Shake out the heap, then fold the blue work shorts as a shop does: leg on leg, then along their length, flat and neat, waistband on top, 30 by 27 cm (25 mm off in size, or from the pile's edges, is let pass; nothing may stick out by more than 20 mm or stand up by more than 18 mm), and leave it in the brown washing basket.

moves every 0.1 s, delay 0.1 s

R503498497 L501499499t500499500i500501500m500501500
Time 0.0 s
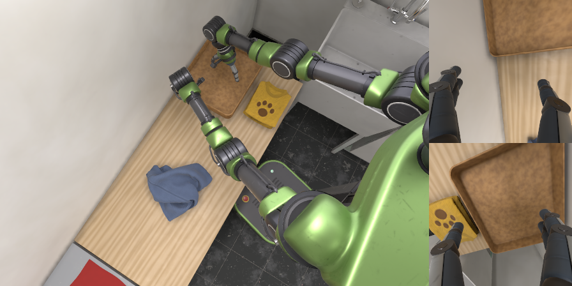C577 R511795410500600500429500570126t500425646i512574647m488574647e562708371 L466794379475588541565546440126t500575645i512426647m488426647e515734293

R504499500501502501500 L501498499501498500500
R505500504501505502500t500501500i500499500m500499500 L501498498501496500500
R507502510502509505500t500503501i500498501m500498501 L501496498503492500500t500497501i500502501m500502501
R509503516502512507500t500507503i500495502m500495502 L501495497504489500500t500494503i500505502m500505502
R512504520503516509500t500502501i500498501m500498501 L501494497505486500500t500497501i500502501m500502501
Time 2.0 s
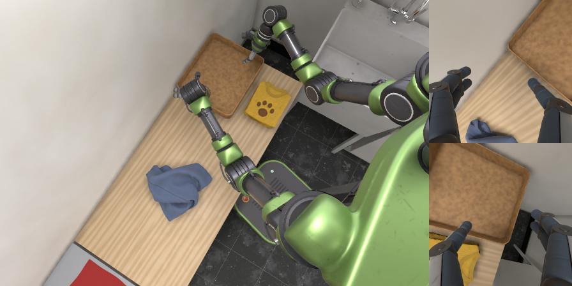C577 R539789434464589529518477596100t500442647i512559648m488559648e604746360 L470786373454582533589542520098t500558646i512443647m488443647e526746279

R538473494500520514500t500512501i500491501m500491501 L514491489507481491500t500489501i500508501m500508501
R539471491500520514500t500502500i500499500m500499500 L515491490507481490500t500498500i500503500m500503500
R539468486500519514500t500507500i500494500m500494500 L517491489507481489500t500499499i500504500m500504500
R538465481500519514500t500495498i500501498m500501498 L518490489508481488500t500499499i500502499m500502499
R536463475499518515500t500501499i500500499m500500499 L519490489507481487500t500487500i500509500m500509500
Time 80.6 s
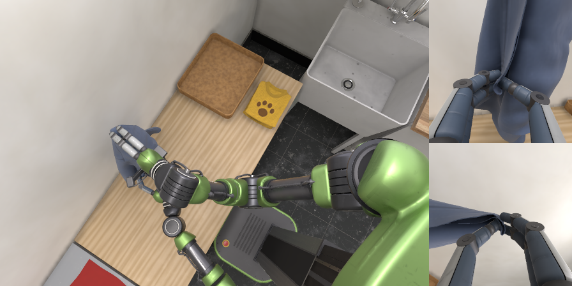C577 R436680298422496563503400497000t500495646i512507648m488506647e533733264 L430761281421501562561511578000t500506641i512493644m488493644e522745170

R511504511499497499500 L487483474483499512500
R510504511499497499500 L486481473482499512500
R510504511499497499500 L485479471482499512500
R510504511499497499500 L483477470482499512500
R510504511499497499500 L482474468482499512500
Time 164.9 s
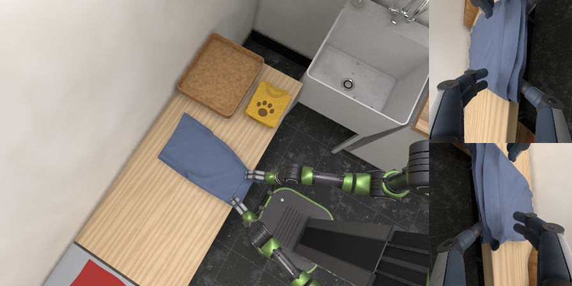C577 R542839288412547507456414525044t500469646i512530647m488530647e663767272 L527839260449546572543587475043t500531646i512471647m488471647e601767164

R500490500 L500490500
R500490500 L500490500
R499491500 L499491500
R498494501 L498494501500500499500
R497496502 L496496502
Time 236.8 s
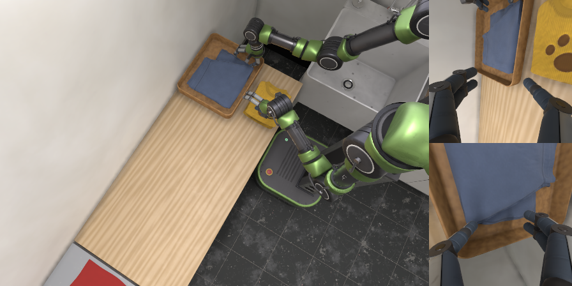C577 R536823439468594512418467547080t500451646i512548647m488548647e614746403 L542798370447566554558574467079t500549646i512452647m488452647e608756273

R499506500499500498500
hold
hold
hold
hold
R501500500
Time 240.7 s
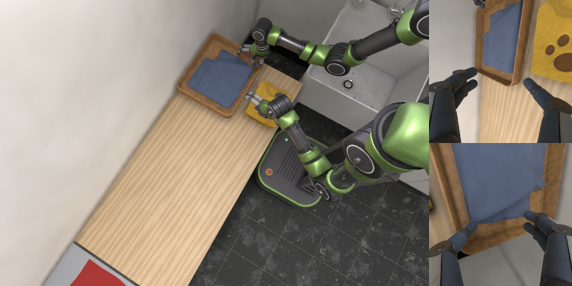C577 R541815434455588514423454544080t500451646i512548647m488548647e631754394 L542798369447566554558574467079t500549646i512452647m488452647e608756273

R523479481503498511500
R523480482503498510500
R524481481503499510500
R525482481503499510500
R526483481503499510500
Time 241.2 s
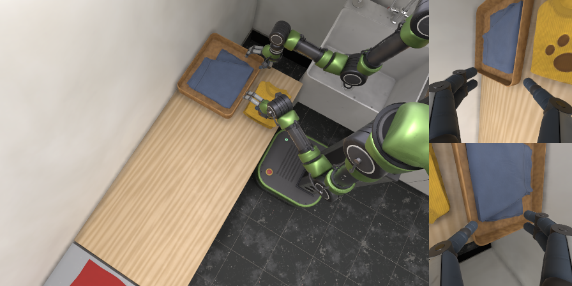C577 R550807427443581516429442541080t500451646i512548647m488548647e648757386 L542798369447566554558574467079t500549646i512452647m488452647e608756273

R527484481503498509500
R528484480503498509500
R529486480503498509500
R528487480503498509500
R527490482503498509500
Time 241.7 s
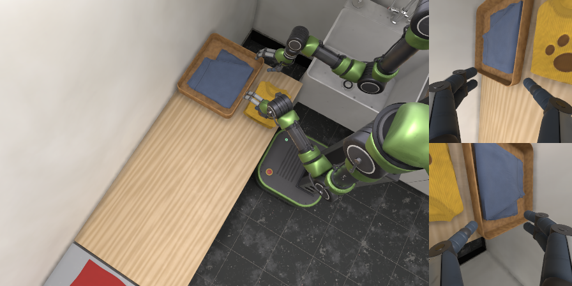C577 R560801420433572517436432537080t500451646i512548647m488548647e665756377 L542798369447566554558574467079t500549646i512452647m488452647e608756273

R524492484503499508500
R520494487502499506500
R513496491
R507497495501500502500
hold
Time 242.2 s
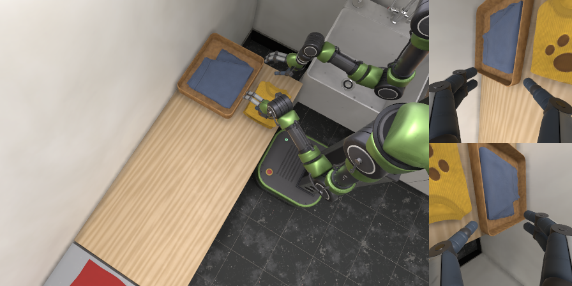C577 R568798415427566518442426534080t500451646i512548647m488548647e675754372 L542798369447565554558574467079t500549646i512452647m488452647e608756273

hold
R500500500
hold
hold
hold
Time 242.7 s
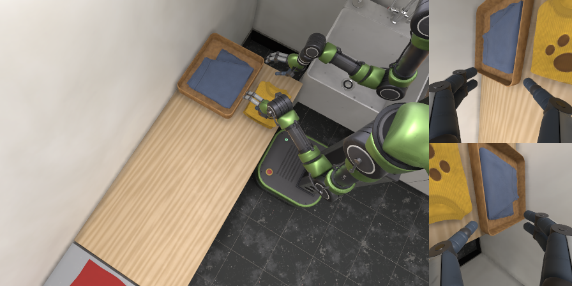C577 R568798415426565519443425533080t500451646i512548647m488548647e676754372 L542798369447566554558574467079t500549646i512452647m488452647e608756273

hold
hold
hold
hold
hold
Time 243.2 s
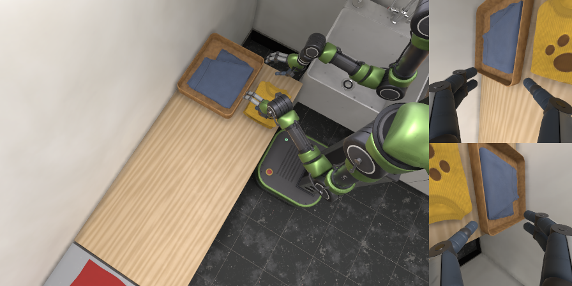C577 R568798415426565519442425533080t500451646i512548647m488548647e676754372 L542798369447566554558574467079t500549646i512452647m488452647e608756273

done
